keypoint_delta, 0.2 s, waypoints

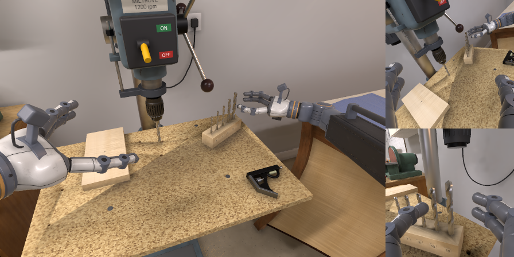R 178 377 703, -90 4 44, 44 0 90, 61, tips 0 -39 144, 12 39 146, -12 39 146. L -170 227 314, 40 28 88, 79 38 -48, 126, tips 0 75 145, 12 -74 147, -12 -74 147. Camera 1401, -1 57 82, 100 2 0

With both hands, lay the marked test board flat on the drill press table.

R500500500472500444527500556t500466502i500530502m500531502 L500500500
